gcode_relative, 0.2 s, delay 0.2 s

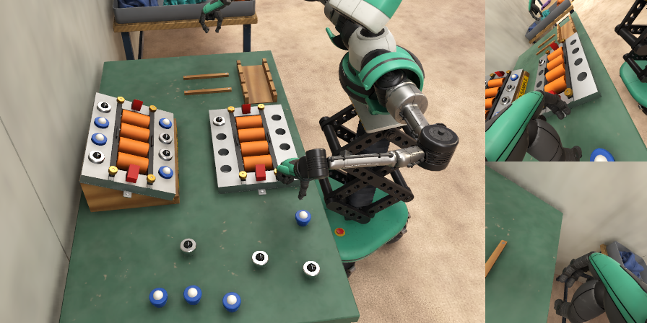R 583 -441 140, 0 0 -100, 96 -27 0, 27, tips 14 25 124, 24 68 126, 6 67 126, -10 40 65, -21 39 59. L 406 455 102, 1 0 -100, -28 96 -1, 54, tips 15 -12 124, 24 -82 125, 7 -82 125, -10 -40 66, -22 -39 60. Base. Camera 657 1311 1061, -8 -71 -70, -99 12 0

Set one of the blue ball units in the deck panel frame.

T1 G91 G1 X0.0 Y0.0 Z0.0 A0.0 B0.0 C0.0 S27.1
T2 G91 G1 X-3.3 Y7.3 Z-4.1 A0.3 B0.0 C-0.4 S54.9
